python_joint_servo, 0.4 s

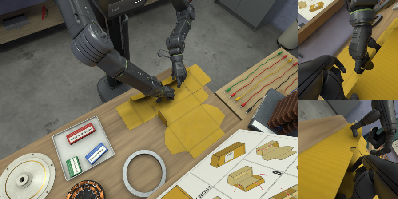R joints 93 14 -143 88 10 4 66, 488 -13 3, 17 0 -98, 5 100 0, 34, tips 12 7 92, 13 71 93, 5 37 62, -8 34 56, -18 33 50. L joints 16 34 -49 119 2 -60 43, 461 68 50, 24 -10 -97, -91 34 -26, 33, tips 14 -8 92, 13 -71 93, 5 -37 62, -8 -34 55, -18 -33 50. Torso joints 754. Base. Camera 762 -368 778, -36 32 -88, 57 82 6
right.servo_j([1.619, 0.248, -2.496, 1.529, 0.183, 0.064, 1.155])
right.gripper.move(0.034)
right.move_thumb(0.012, 0.007, 0.092)
right.move_index(0.013, 0.071, 0.093)
right.move_middle(0.005, 0.037, 0.062)
right.move_ring(-0.008, 0.034, 0.056)
right.move_little(-0.018, 0.033, 0.050)
left.servo_j([0.285, 0.593, -0.862, 2.078, 0.042, -1.039, 0.743])
left.gripper.move(0.033)
left.move_thumb(0.014, -0.008, 0.092)
left.move_index(0.013, -0.071, 0.093)
left.move_middle(0.005, -0.037, 0.062)
left.move_ring(-0.008, -0.034, 0.055)
left.move_little(-0.018, -0.033, 0.050)
torso.move(0.754)
base.move(0.000, 0.000, 0.000)

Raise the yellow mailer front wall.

right.servo_j([1.587, 0.240, -2.495, 1.498, 0.178, 0.070, 1.149])
right.gripper.move(0.032)
right.move_thumb(0.017, 0.010, 0.094)
right.move_index(0.014, 0.073, 0.095)
right.move_ring(-0.009, 0.034, 0.056)
left.servo_j([0.293, 0.588, -0.860, 2.049, 0.048, -1.016, 0.738])
left.gripper.move(0.031)
left.move_thumb(0.011, -0.010, 0.092)
left.move_ring(-0.008, -0.034, 0.056)
torso.move(0.752)
